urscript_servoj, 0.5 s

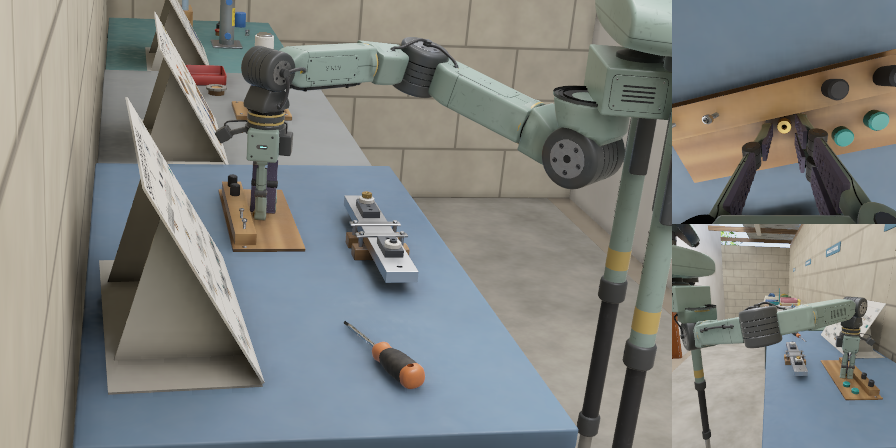R joints 38 104 -87 87 -76 94 49, 779 62 25, 0 0 -100, 1 -100 0, 28. Torso joints 582. Base. Camera 572 1896 681, 4 -94 -35, -100 -6 7
servoj([0.6719, 1.8159, -1.5170, 1.5258, -1.3299, 1.6343, 0.8621])
rq_move(195)
set_torso([0.582])
set_base([0.000, 0.000, 0.0000])

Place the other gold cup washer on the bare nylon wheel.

rq_move(255)
